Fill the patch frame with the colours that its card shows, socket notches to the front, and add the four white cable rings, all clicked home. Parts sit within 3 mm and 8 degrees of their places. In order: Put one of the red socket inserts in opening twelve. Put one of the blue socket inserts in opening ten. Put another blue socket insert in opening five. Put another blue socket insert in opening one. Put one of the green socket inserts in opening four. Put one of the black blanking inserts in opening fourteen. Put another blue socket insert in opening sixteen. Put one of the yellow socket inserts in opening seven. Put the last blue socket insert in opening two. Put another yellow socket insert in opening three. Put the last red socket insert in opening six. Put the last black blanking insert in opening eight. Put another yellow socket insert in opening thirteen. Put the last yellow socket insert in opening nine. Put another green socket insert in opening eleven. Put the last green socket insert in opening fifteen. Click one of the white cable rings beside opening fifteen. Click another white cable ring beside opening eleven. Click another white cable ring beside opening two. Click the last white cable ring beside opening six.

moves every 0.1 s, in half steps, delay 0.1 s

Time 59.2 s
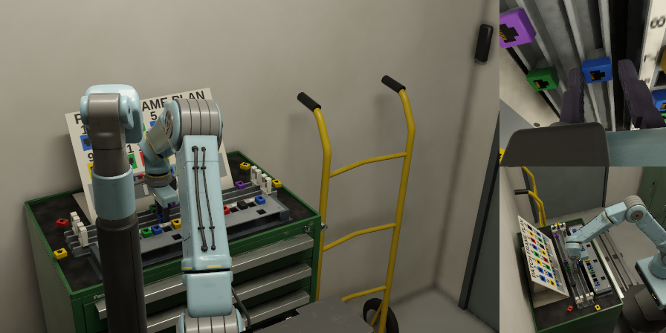C527 R442716592500600500552501414033e473622528

hold
R502500500500502500467
hold
hold
hold
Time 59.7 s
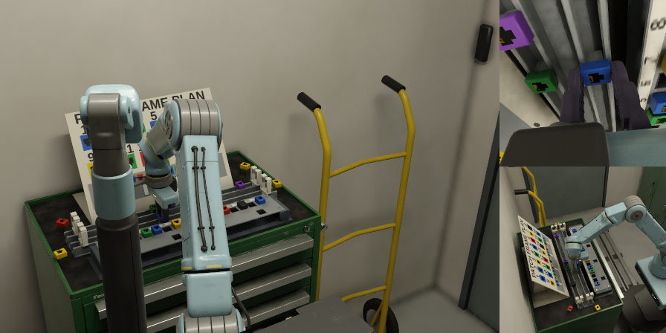C527 R442716592500600501551501414025e473622528

hold
hold
hold
hold
R498468500
R497438497
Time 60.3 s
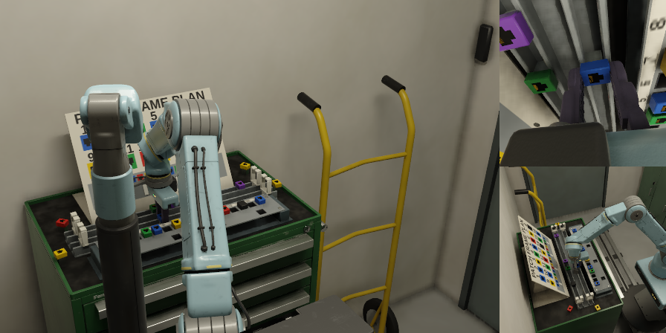C527 R442716592500600500551500414024e473622528

R488426481
R477430464
R465452443e497468454
R458474428
R455486423
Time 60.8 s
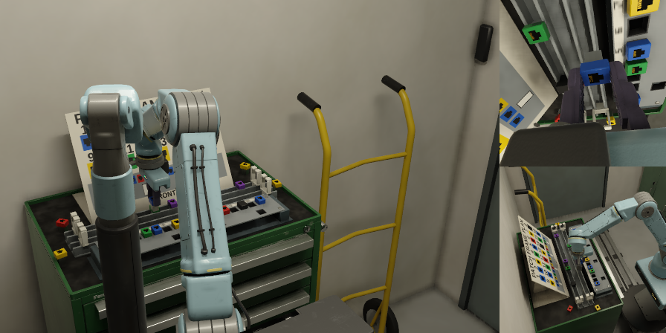C527 R437700584500600501551501414024e472614518

R453490423498498500500
R456506427
R464524439
R475540462500500500500
R489546483
